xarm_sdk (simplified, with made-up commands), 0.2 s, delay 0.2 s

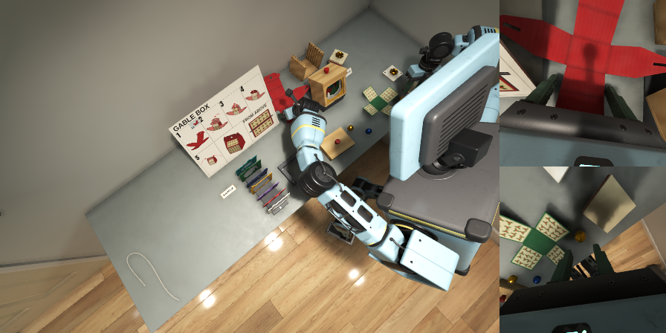R 216 -458 877, -14 18 -98, -79 -62 0, 39. L 647 -133 821, 42 -27 -86, -54 -84 0, 90. Base. Camera 463 428 1807, 20 -22 -95, -85 -52 -6
right.set_servo_cartesian([216.5, -458.2, 877.0, -179.8, 12.8, -51.7])
right.set_gripper_position(298)
left.set_servo_cartesian([647.5, -133.3, 820.8, -179.8, -30.1, -32.8])
left.set_gripper_position(693)
base.move(0.0, 0.0, 0.0)

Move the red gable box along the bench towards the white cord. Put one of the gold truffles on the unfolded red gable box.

right.set_servo_cartesian([217.6, -455.8, 827.7, -179.9, 13.0, -47.3])
right.set_gripper_position(275)
left.set_servo_cartesian([647.6, -133.4, 820.6, -179.8, -30.1, -32.8])
left.set_gripper_position(639)
